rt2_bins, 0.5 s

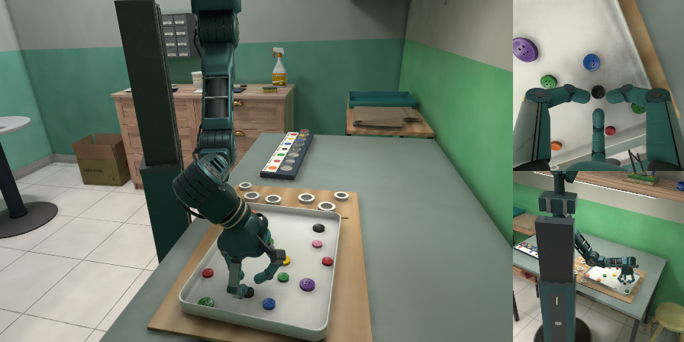R 48 -473 39, 0 0 -100, -100 1 0, 27, tips 0 -22 137, 19 11 137, -18 11 136. Base. Camera -19 -975 509, 17 90 -41, 98 -21 -4

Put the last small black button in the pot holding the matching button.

0 129 127 112 128 128 128 209 128 128 128 128 128 128 128 128 128 128 128 128
